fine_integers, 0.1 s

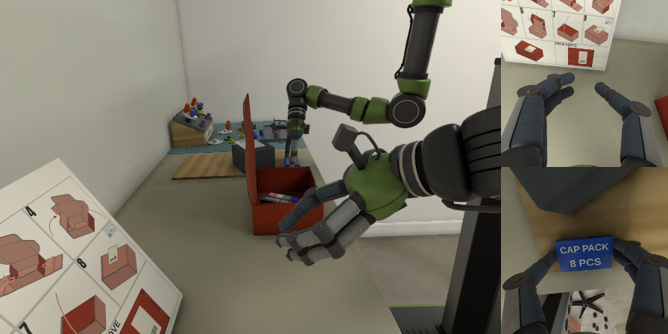R 439 -308 26, 14 -2 -99, -3 -100 1, 81, tips 0 -48 145, 12 48 147, -12 52 146. L 505 392 183, 85 0 -53, 0 -100 0, 30, tips 0 24 145, 12 -23 146, -12 -23 146. Base. Camera 536 726 399, 4 -93 -35, -100 -2 -6
43862,-30785,2607,31190,-487,2155,8082,0,-4809,14545,1151,4776,14684,-1151,5190,14607,50462,39224,18279,-27507,-42,-15167,2981,0,2408,14511,1152,-2271,14633,-1151,-2296,14646,0,0,0

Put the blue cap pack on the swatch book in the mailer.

43815,-30681,2430,31291,-481,2206,6175,0,-4309,14545,1152,4276,14684,-1151,3890,14607,50441,39234,18303,-27509,-45,-15168,2978,0,2331,14552,1151,-2300,14594,-1151,-2307,14641,4,0,1
